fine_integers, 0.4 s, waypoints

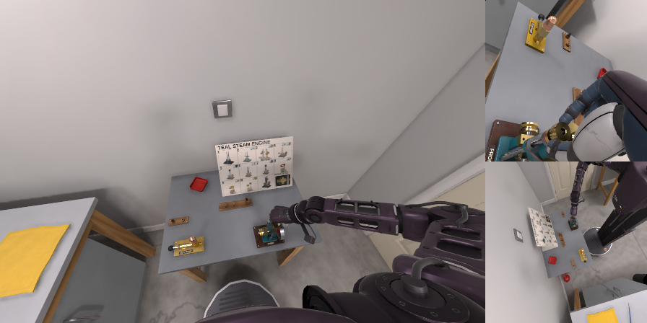R 333 -182 193, 1 0 -100, 44 90 0, 9, tips 12 24 104, 13 55 104, 6 38 53, -9 36 47, -18 35 43. Base. Camera 128 -17 829, 65 -11 -75, -17 -99 0
33297,-18193,19296,7028,30538,-25,940,1243,2438,10399,1291,5469,10440,581,3809,5292,-880,3560,4734,-1800,3454,4302,0,0,0

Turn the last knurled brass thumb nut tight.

33368,-18140,19365,-4834,30996,-25,887,1226,2445,10384,1296,5439,10432,580,3817,5294,-897,3575,4701,-1761,3460,4313,-14,-9,-5
